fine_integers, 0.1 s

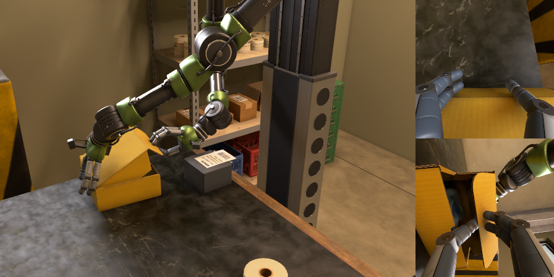R 424 -70 984, 99 -14 7, -7 1 100, 1, tips 0 -12 146, 12 6 144, -12 6 145. L 658 -85 916, 41 -6 -91, -23 -97 -4, 75, tips 0 46 146, 12 -47 147, -12 -45 147. Base. Camera 990 1053 1612, -51 -74 -44, -82 57 0
42417,-7016,98449,12187,10537,11365,86,0,-1200,14605,1152,591,14441,-1151,601,14450,65822,-8468,91600,30413,-3669,6573,7479,0,4593,14581,1152,-4660,14655,-1151,-4532,14676,0,0,0

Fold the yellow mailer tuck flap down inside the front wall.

43448,-7226,97655,12457,10722,11138,0,0,1163,13292,1152,-1037,13703,-1151,-967,13856,65392,-8461,91181,30413,-3793,6488,7804,0,4824,14562,1151,-4661,14653,-1152,-4654,14649,6,2,1
